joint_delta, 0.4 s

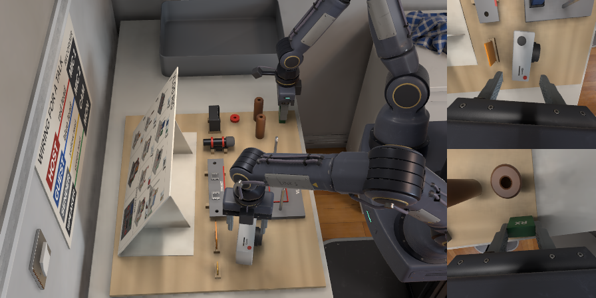R joints 20 24 -5 120 -32 32 7, 354 -341 50, 0 0 -100, -7 -100 0, 45. L joints -5 40 12 90 -31 60 -67, 504 123 137, 0 0 -100, -98 18 0, 66. Torso joints 513. Base. Camera 596 826 1263, -3 -64 -77, -100 5 0

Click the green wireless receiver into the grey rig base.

R499489504500506513495490 L499500499500499498503500 B500500500
